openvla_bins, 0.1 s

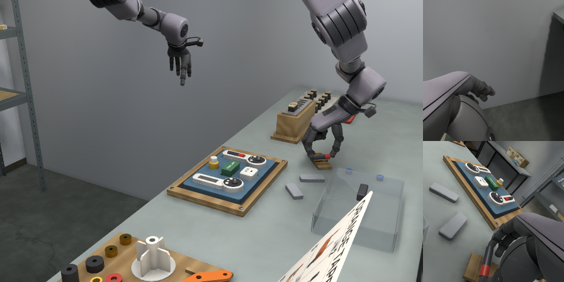R 310 34 1260, -1 92 40, -100 -2 2, 41, tips 14 18 124, 23 78 126, 5 71 124, -11 40 63, -27 37 57. L -96 -226 1608, -1 92 40, -7 40 -92, 96, tips 15 12 123, 26 -105 124, 5 -106 125, -16 -106 122, -40 -102 103. Base. Camera 569, 1 -92 -40

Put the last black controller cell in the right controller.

112 123 118 128 136 131 65 128 129 128 128 126 128 128 127 128 128 128 127 128 128 128 128 128 128 128 128 128 255 128 128 128 128 128 128 128 128 128 128 128 128 128 128 128 128 128 128
